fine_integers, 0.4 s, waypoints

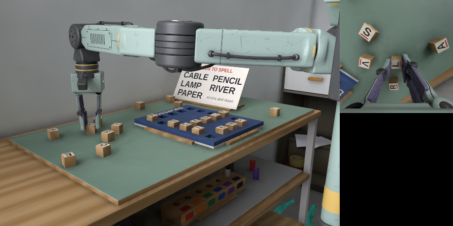R 680 477 45, 0 0 -100, 35 94 0, 26. Base. Camera -298 618 335, 90 -36 -27, -37 -93 -1
67953,47699,4461,-5511,-30899,-45,2563,0,0,0

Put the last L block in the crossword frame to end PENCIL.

67846,47508,6662,-5241,-30949,-46,1608,-10,1,0
